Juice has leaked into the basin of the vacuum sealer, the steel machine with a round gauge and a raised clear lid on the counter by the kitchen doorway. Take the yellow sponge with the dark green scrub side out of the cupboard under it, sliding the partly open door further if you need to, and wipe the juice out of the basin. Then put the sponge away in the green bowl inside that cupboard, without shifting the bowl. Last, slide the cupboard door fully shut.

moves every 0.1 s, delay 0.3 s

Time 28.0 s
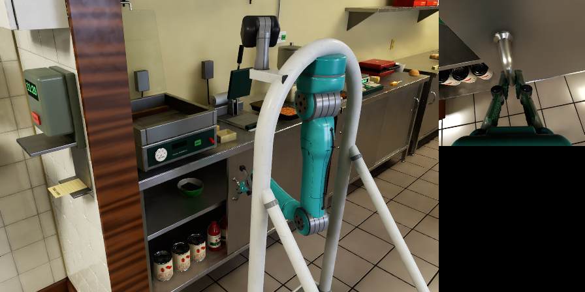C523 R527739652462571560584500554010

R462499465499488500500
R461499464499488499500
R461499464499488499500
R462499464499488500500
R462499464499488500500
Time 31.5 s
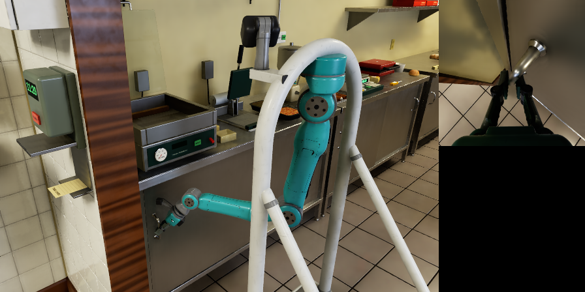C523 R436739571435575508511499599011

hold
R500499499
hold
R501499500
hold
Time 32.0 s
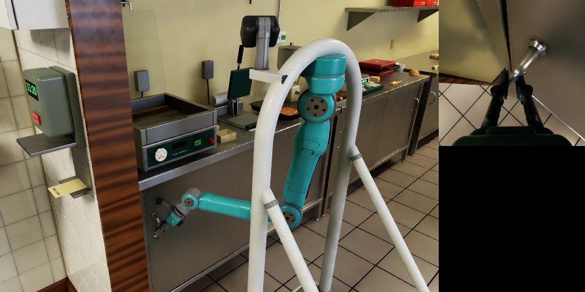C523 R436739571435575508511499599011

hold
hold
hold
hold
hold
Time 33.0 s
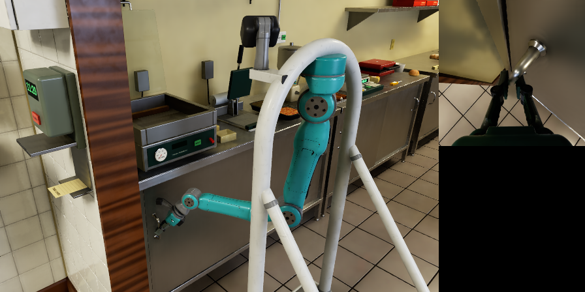C523 R436739571435575508511499599011

hold
hold
R501497500500500500504
R505492497499499500500
R512487493499499500509
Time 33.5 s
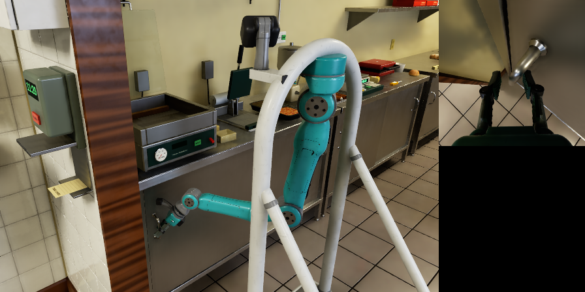C523 R436739571435575508511499599039

R522483495
R531480500500500500512
R538481506
R541484509500500500512
R541486510
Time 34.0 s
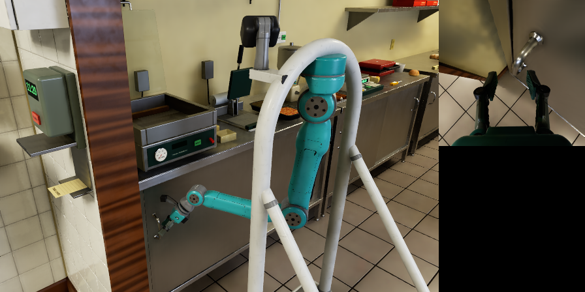C523 R443733569435575507510500600054

R539488510500500500506
R532490509
R524492507
R513495503
hold
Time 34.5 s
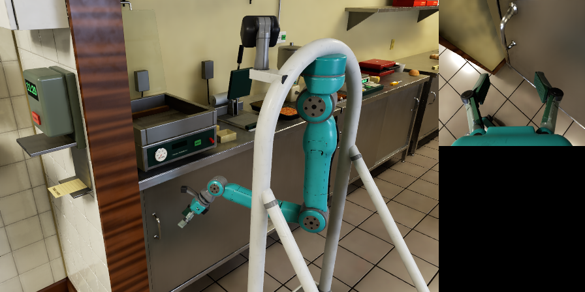C523 R464725574435575506510500600076

R501499500
hold
hold
hold
hold
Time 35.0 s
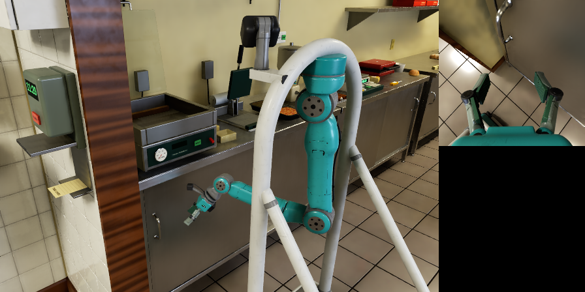C523 R469724575435575506510500600076

hold
hold
hold
hold
hold
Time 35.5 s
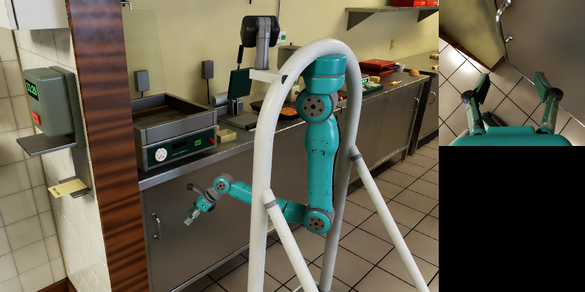C523 R469724576435575507510500599076

hold
hold
hold
hold
hold
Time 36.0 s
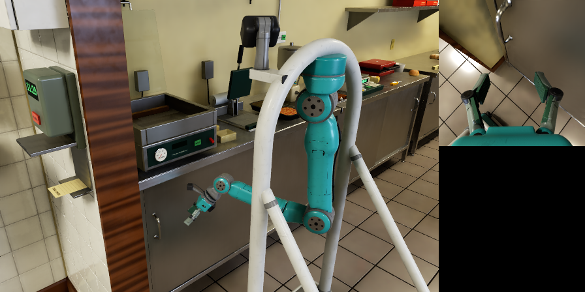C523 R469724576435575507510500599076

hold
hold
hold
hold
hold
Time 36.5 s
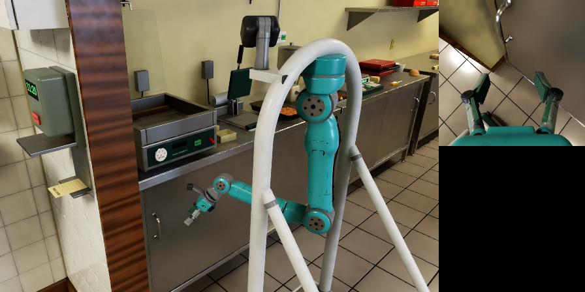C523 R469724576435575507510500599076

done
